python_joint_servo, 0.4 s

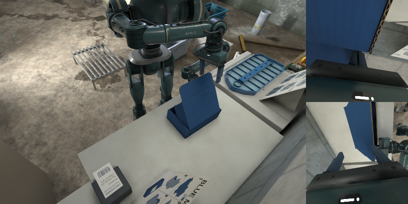R joints 103 1 -89 79 89 -89 -24, 484 81 296, 24 4 -97, -95 -20 -25, 85. L joints 34 38 -86 113 -52 -89 99, 468 159 122, 98 18 -1, -18 98 3, 2. Torso joints 479. Base. Camera 924 -400 802, -58 27 -77, 37 93 4
right.servo_j([1.789, 0.023, -1.545, 1.375, 1.549, -1.550, -0.423])
right.gripper.move(0.085)
left.servo_j([0.597, 0.668, -1.506, 1.979, -0.910, -1.555, 1.724])
left.gripper.move(0.002)
torso.move(0.479)
base.move(0.000, 0.000, 0.000)

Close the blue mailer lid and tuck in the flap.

right.servo_j([1.725, 0.016, -1.586, 1.414, 1.493, -1.501, -0.375])
left.servo_j([0.598, 0.671, -1.503, 1.977, -0.892, -1.548, 1.724])
left.gripper.move(0.000)
